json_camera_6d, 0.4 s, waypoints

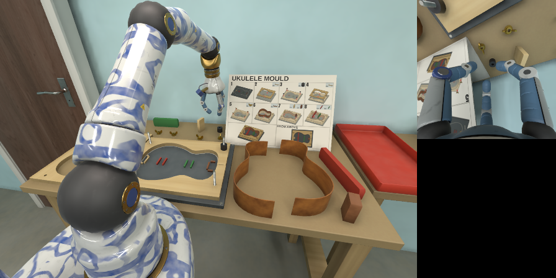R 33 -124 844, 12 81 57, -41 -49 77, 41, tips 0 -28 146, 25 14 146, -24 14 146. Base. Camera 463, -4 -86 -51
{"arm": {"position": [0.033, -0.124, 0.844], "rotation": [-0.906, 0.324, -0.273, -0.407, -0.486, 0.773], "gripper": 0.041, "thumb": [0.000, -0.028, 0.146], "index": [0.025, 0.014, 0.146], "middle": [-0.024, 0.014, 0.146]}, "base": [0.000, 0.000, 0.000]}

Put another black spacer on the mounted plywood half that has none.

{"arm": {"position": [0.040, -0.102, 0.909], "rotation": [-0.978, 0.136, 0.158, 0.052, -0.575, 0.817], "gripper": 0.041, "thumb": [0.000, -0.028, 0.146], "index": [0.025, 0.014, 0.146], "middle": [-0.024, 0.014, 0.146]}, "base": [0.000, 0.000, 0.000]}
